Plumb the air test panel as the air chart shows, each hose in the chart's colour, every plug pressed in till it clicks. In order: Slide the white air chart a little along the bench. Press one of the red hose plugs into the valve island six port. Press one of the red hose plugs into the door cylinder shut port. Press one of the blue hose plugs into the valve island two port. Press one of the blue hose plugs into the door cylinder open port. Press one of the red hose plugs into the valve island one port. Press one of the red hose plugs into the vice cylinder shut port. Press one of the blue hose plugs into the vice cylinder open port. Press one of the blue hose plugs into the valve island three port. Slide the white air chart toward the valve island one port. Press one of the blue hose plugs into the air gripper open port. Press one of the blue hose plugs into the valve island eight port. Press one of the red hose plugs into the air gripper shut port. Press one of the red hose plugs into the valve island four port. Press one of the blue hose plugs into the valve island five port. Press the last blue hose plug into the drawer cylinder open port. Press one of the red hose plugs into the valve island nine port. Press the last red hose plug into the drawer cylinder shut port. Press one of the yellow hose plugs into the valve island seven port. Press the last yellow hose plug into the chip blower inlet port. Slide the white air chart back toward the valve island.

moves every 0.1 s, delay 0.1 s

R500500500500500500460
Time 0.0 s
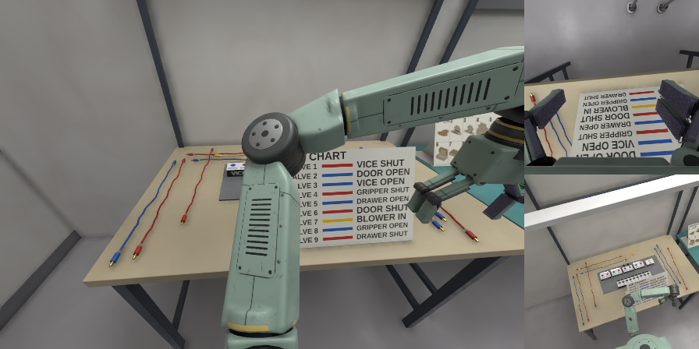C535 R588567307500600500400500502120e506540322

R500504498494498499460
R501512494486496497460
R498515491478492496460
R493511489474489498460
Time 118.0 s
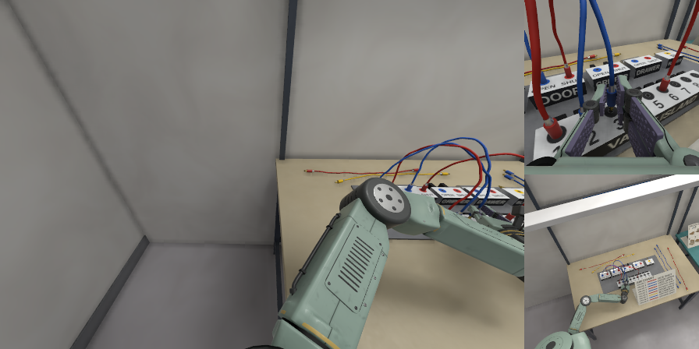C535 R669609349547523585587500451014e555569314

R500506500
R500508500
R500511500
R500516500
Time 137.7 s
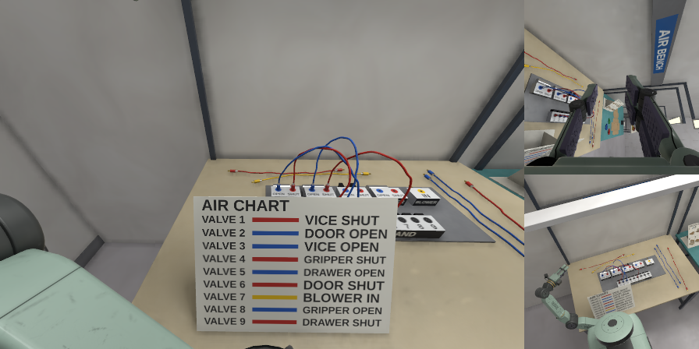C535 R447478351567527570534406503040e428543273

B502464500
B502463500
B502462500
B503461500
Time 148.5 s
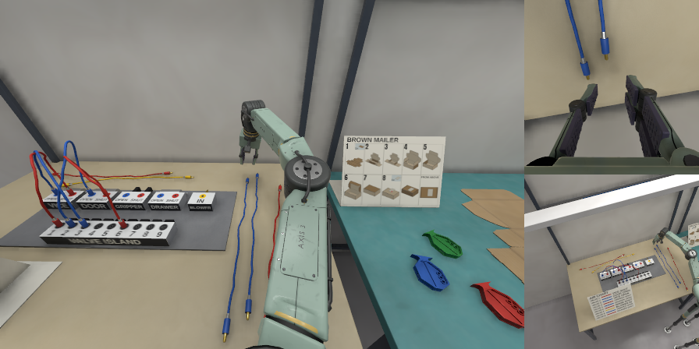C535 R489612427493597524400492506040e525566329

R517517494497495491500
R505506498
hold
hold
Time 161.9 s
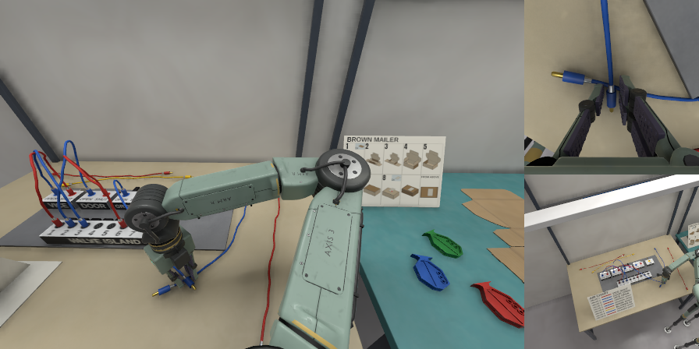C535 R449626309502600498562500579017e537557322

hold
hold
hold
hold
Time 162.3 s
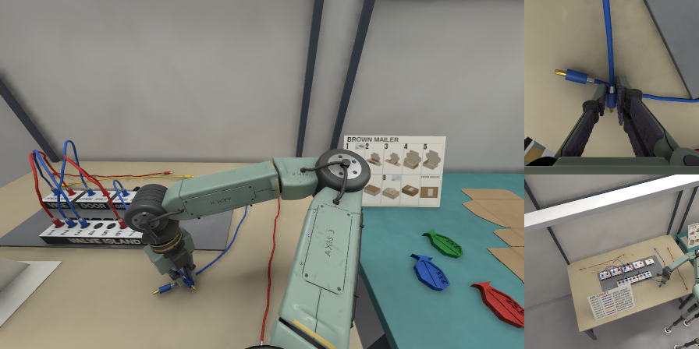C535 R449626309502600498562500579014e537557322

hold
hold
R499486502501500501500
R496471504503499503500
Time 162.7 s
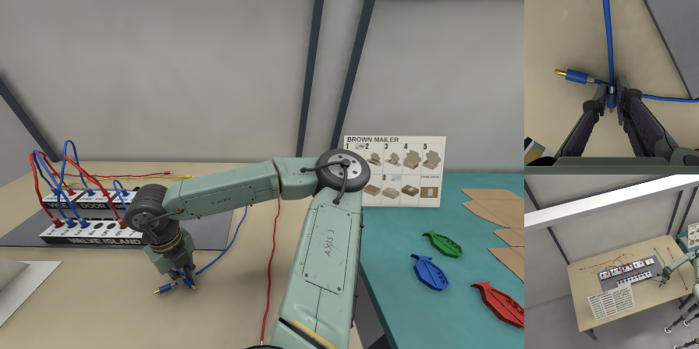C535 R449624309501600499562500579014e538557321

R489460508506498507500
R481456513510498512500
R474456518513497518500
R472458520515497521500e513503494
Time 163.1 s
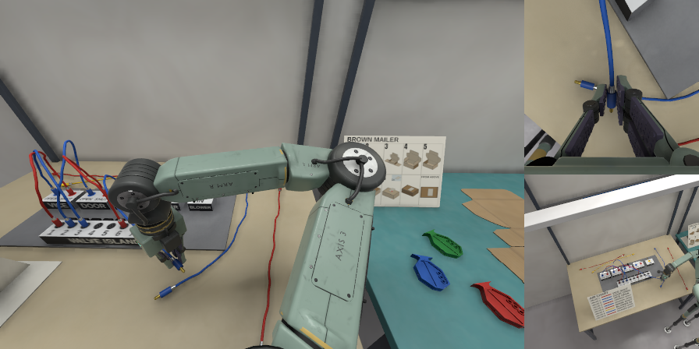C535 R442606314484598512559500581014e541552318

R471459520516499522500
R471459520516501523500
R474461518515502521500
R476461516515503519500
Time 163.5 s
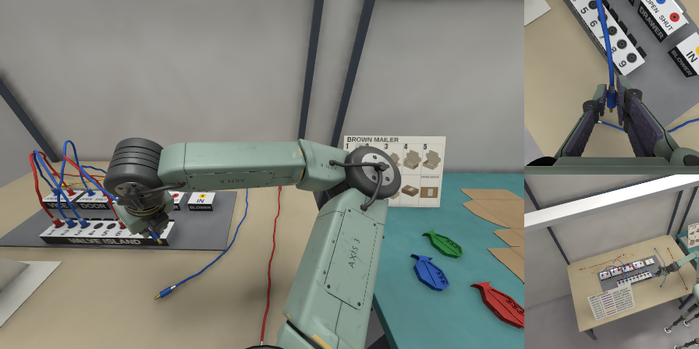C535 R430589322455583533559500580014e545553316

R479466515512504516500
R483471513510503513500
R490483509506501508500
hold
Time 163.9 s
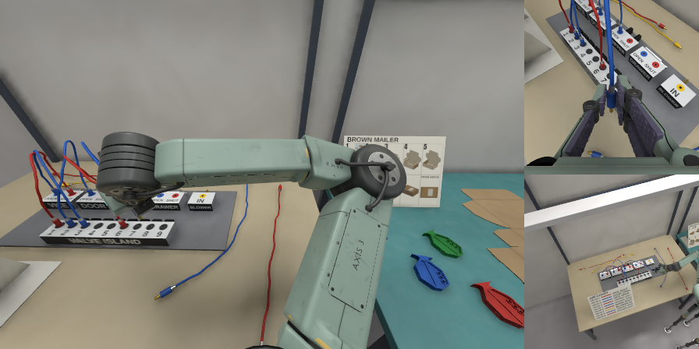C535 R423577328443568546563500578014e545551315

hold
R500500500
hold
B499497500
B497490500
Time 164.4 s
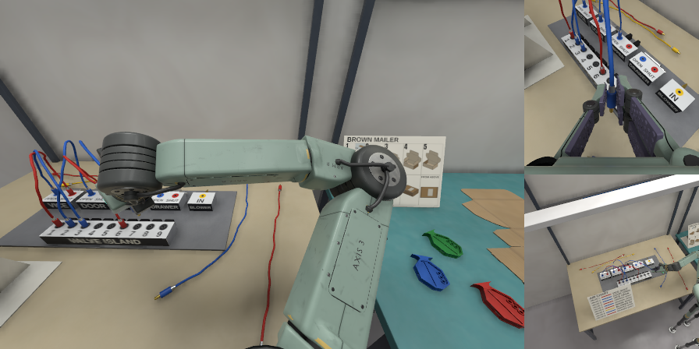C535 R423577328443568546562500578014e546551315

B493480500
B491473500
B490471500
B491474500
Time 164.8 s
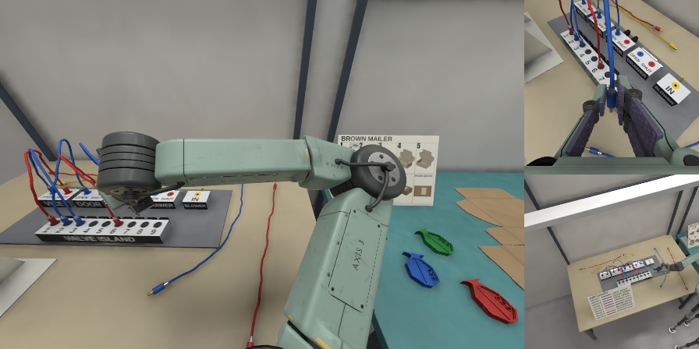C535 R423577328443568546562500578014e547551315

B494483500
B498493500
hold
hold
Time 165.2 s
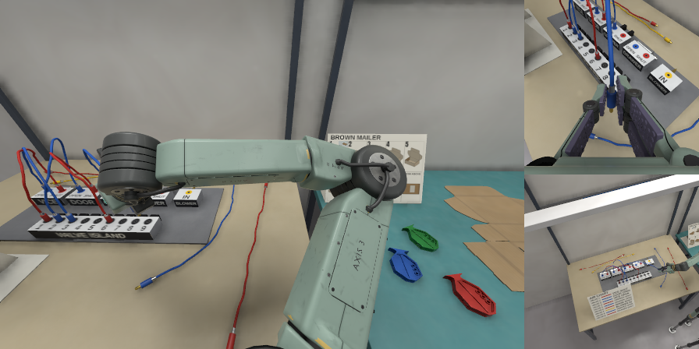C535 R423577328443568546562500578014e545552315

hold
hold
hold
R498498502501500501500
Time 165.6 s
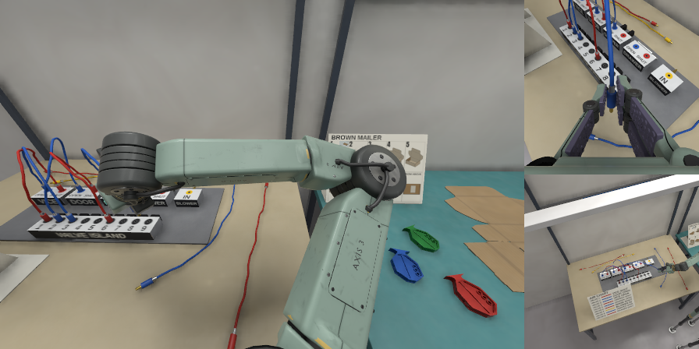C535 R423577328443568546562500578014e545551315

R491487509504500505500
R482476518507499509500
R474476525510497513500
R470485529512496517500
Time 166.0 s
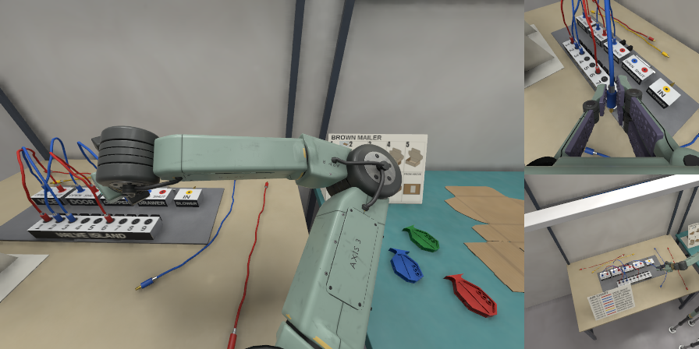C535 R415569335434556550561500579014e543553317

R473507524512494517500
R477528518510491515500
R480542514508486512500
R482547512505483509500
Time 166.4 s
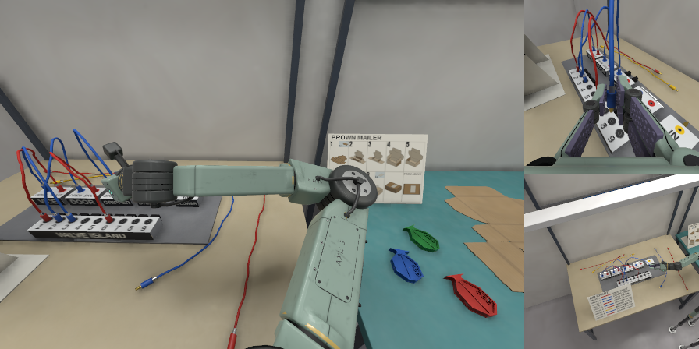C535 R405578344418533547550500587014e544574323

R485547511503483506500e508547500
R488545509502484505500e506529497
R492539506501488503500e504516497
R495534505500492502500e501512499
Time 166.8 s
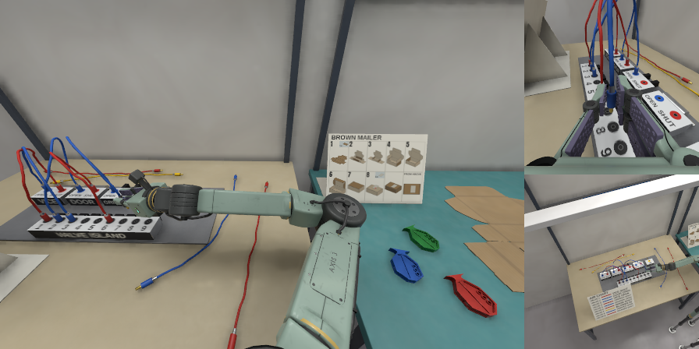C535 R399597348408525529530500596014e546588323

R497528503500495501500
R499522502
R500511500
hold
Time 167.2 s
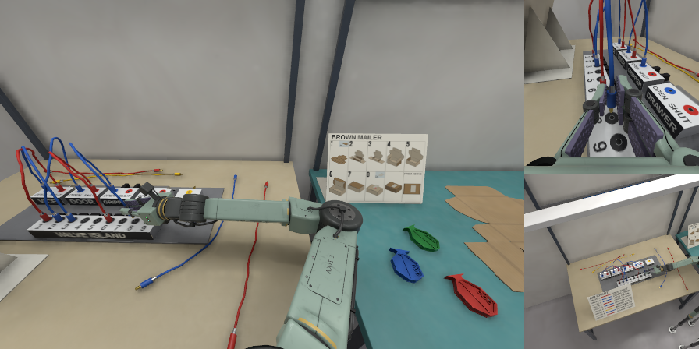C535 R398605349406524524525500597014e546593322

hold
R500500500
hold
R501501500501500503500
R501502501502500506500
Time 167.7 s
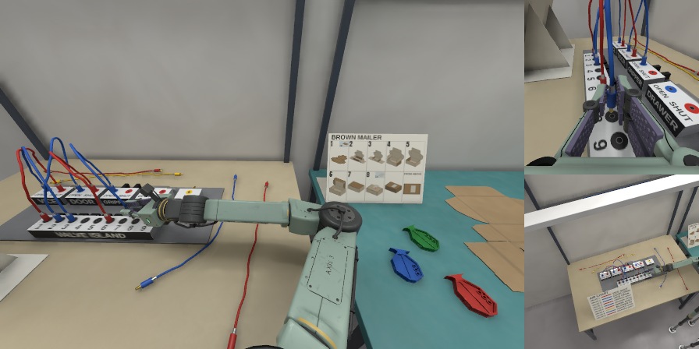C535 R399606349406523525525500597014e546595322

R501503501502500507500
R501504500501500506500
R501505500501500504500
R500506500
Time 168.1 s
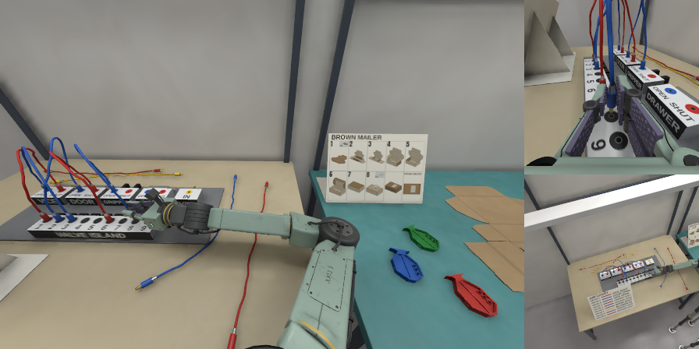C535 R399607349404515525525500597014e547606319

R500506501
R500506500
R500506500
R500506500
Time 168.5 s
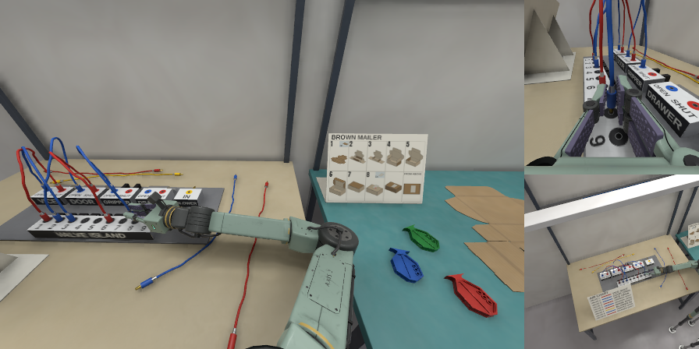C535 R399610349404514525525500597014e547609319

R500506500
R499506500
hold
hold
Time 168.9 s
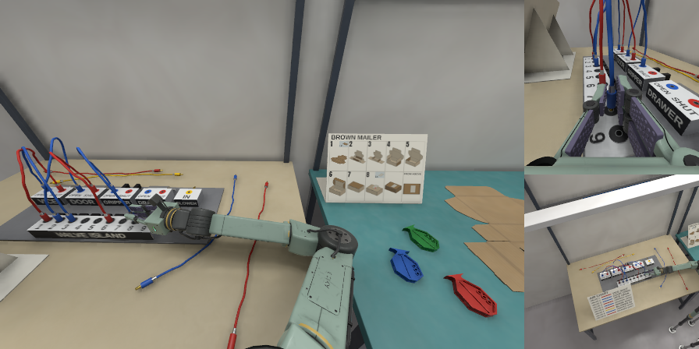C535 R399611349404513525525499597014e546611318

R499507501
R499510500
R499513500
R499517500
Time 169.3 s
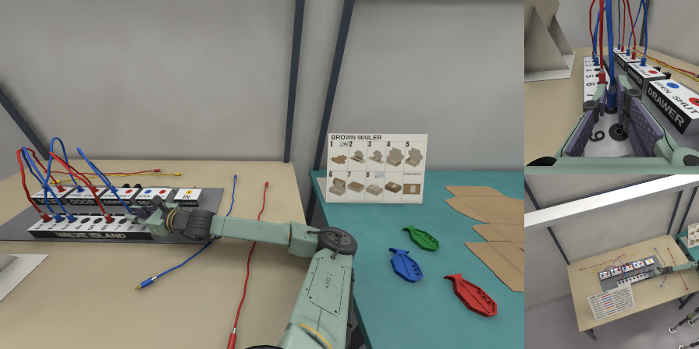C535 R399612349404512525525499597014e546613318

R499521501
R499520501
R498520501
R498516501
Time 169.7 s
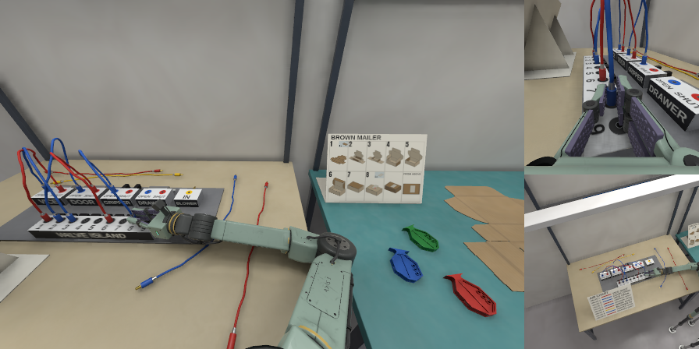C535 R399615349404510525525498597014e546616317

hold
hold
R498508501
R498502501497500496510
R498500501497500497509
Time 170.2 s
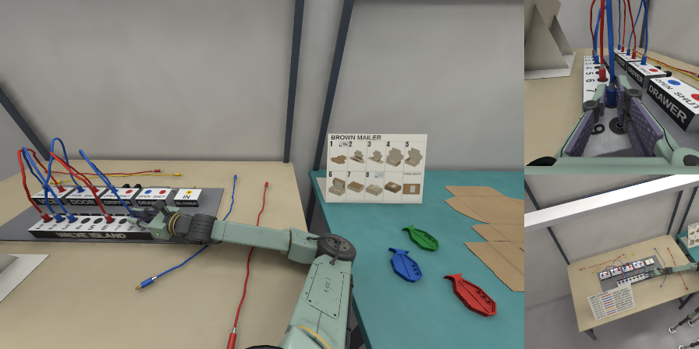C535 R399614349404512525525499597014e546615317

hold
hold
R502500500500500499500
R514495497500501498500
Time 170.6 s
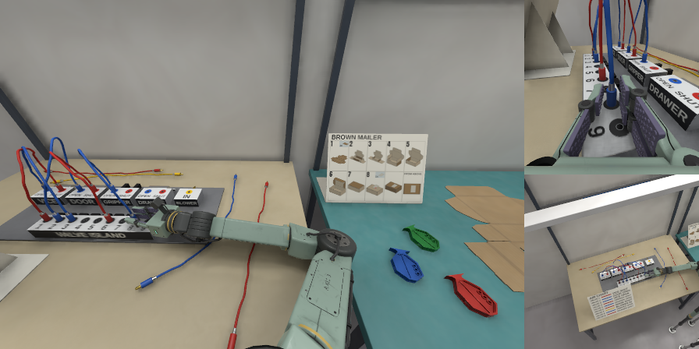C535 R399614349404514525525500597023e547613317

R526489493499501495500
R531482493496503488500e528440496
R529479494494505481500e520410500
R519481496493505478500e502394501
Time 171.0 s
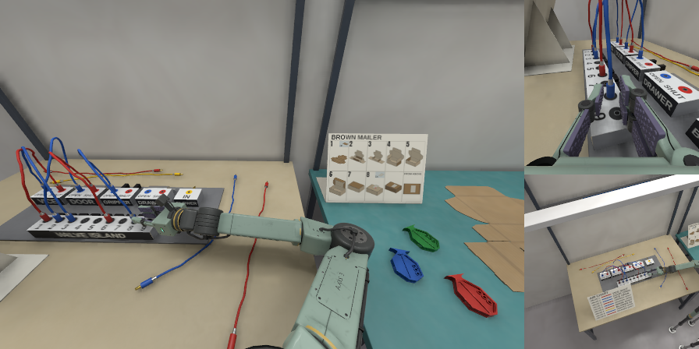C535 R409609347407526528529500596023e556591316

R509486499493504478517
R504489503493503479500e477410495
R504491505493501480500e479448498
R507492507493498479500e482485507
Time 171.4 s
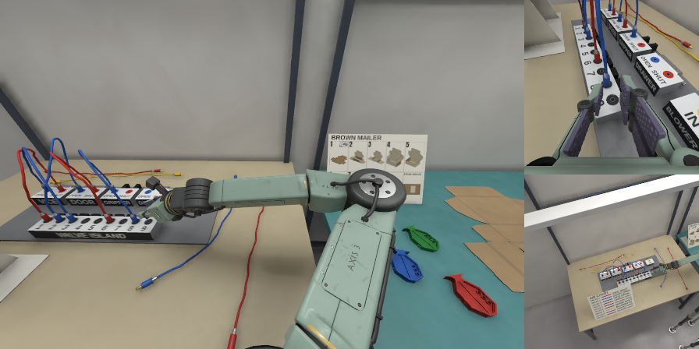C535 R414603347422556528534500594031e549556315

R512495509493494478500e482501512
R518498513493489478500
R524499516494485478500
R532500521496481479500
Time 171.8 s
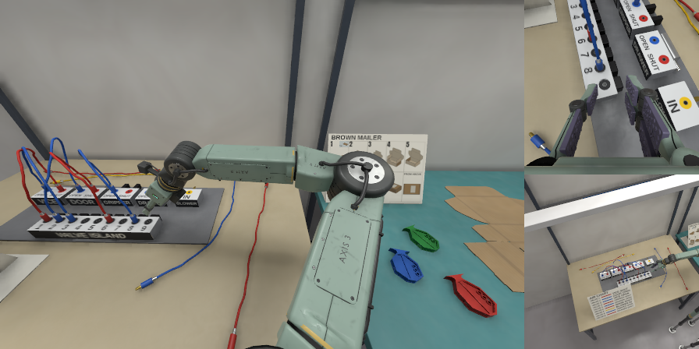C535 R420601351442580514523499597040e542556319

R537500524498479481500
R542501528499477483500
R545502530501477485500
R548503533502475485500
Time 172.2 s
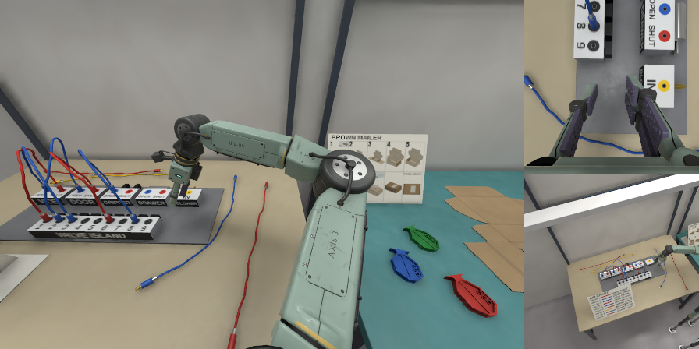C535 R436601362463593497491500600040e538558322

R548503533503476486500
R549504534505475487500
R550505534506475488500
R549506534506475488500
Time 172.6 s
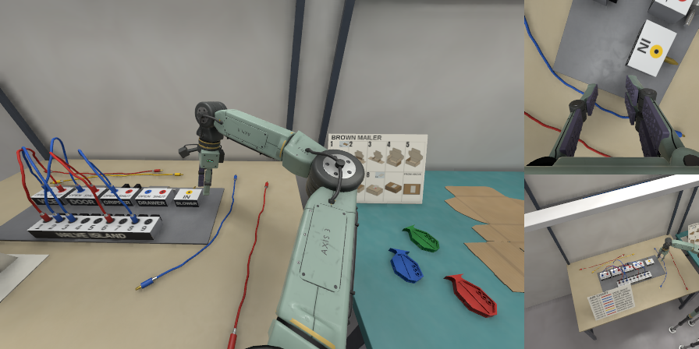C535 R456601375482598492456499590040e535558323

R548506534507474489500
R547506533508474490500
R546506532509475491500
R547507532510474492500
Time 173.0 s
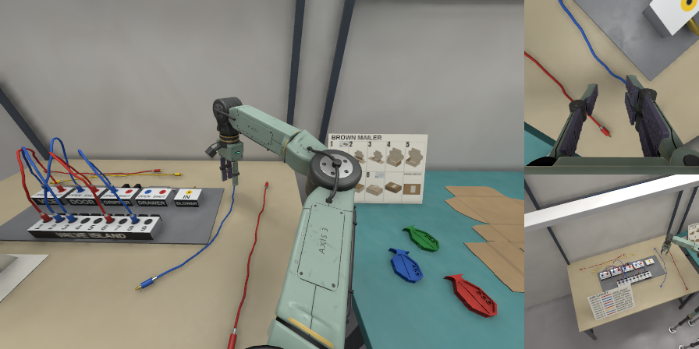C535 R476603389498600498426500567040e536559323

R546509532510474494500
R543511530509476495500
R537512525508478496500
R531515521508481497500
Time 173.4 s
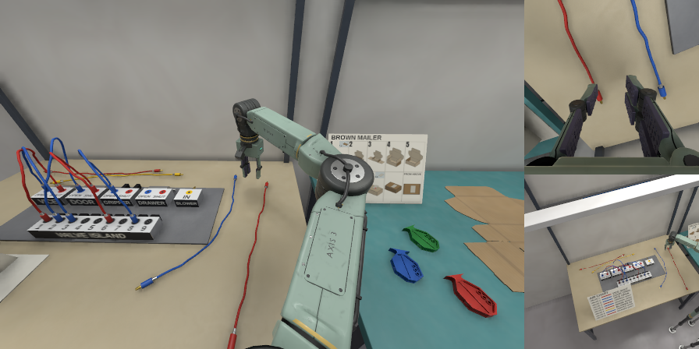C535 R494606402504599511406500535040e542561321

R526518517507485498500
R517520512505490499500
R510520507503494499500
R504512503
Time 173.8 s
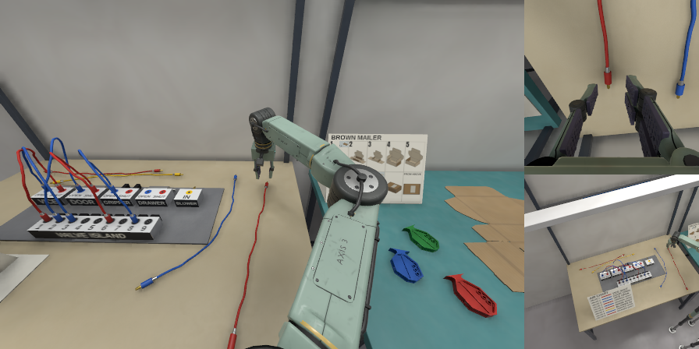C535 R503614408503598520401500516040e548566319

hold
hold
R500505499500500500483
R500511498
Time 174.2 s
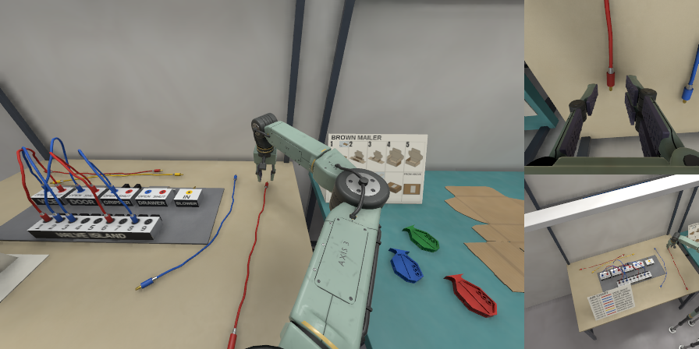C535 R504616408503598521401500515040e548567319

R501517497
R501520497
R501519498
R500515499
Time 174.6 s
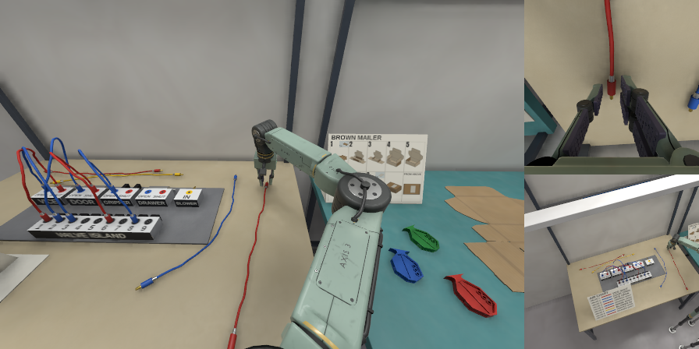C535 R504624407503598521401500515023e550570318

R500510500
R500506500
hold
R500503500500500500477
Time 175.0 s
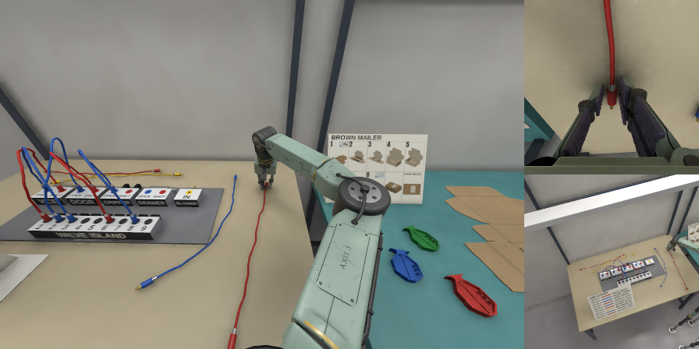C535 R504627407503598521401500515023e551572318

hold
hold
R500502500
hold
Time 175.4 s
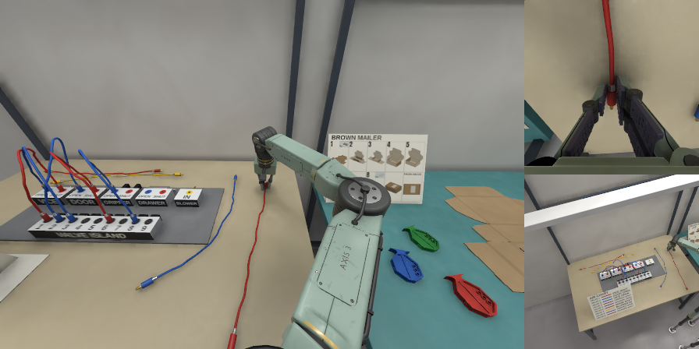C535 R504627407503598521401500515014e551572318

hold
hold
hold
hold
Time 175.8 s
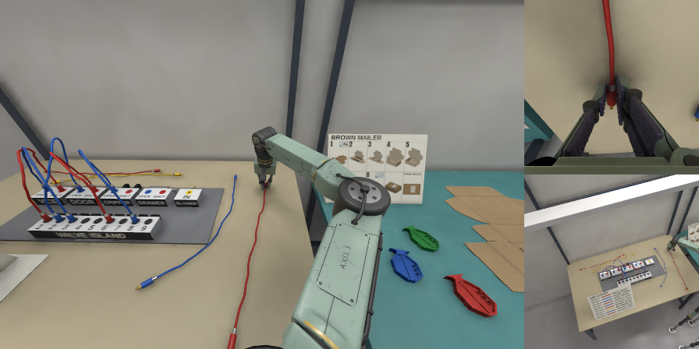C535 R504627407503598521401500515014e551572318

hold
R497487496498501500500
R492473491496502501500
R481465481491505502500
R471470471486509503500
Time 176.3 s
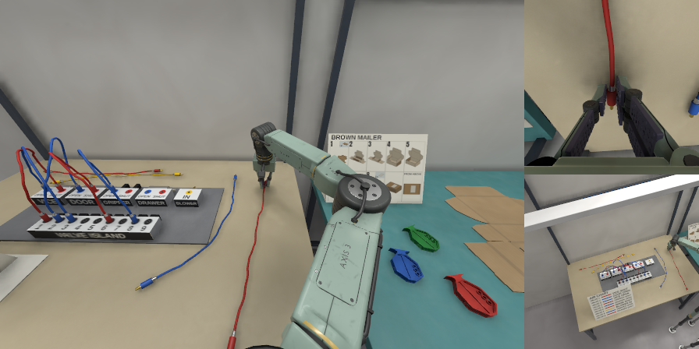C535 R502620404502599517402499517014e548567319

R462477464482511504500
R456483461479513506500
R453487462477514507500
R451488465476514509500
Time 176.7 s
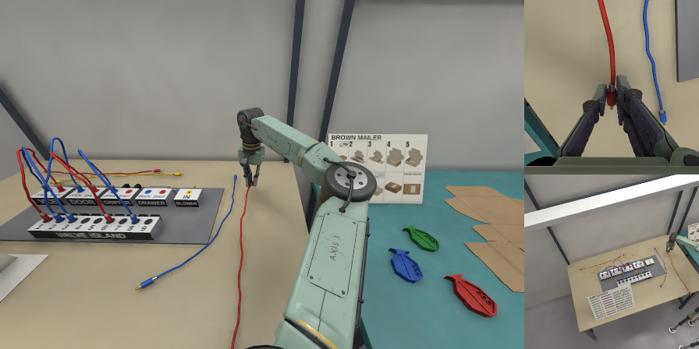C535 R485610389496599491406499534014e539565324

R449488470477514511500e475501511
R449489476478514512500e476502510
R448489483478514513500e475511511
R447490488478514515500
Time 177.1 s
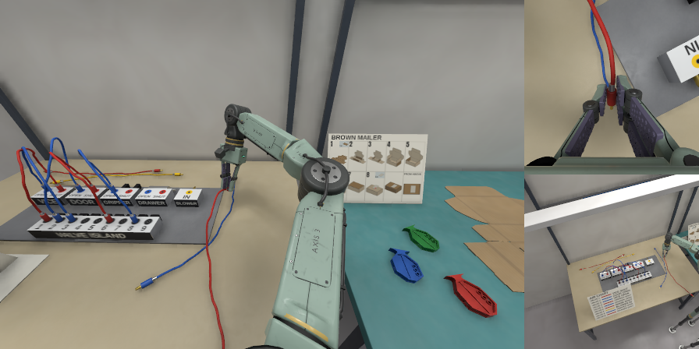C535 R464605377476589462415500553014e528567329

R446491494479514516500
R446492498481514516500
R442493502482514517500
R439495506483514518500
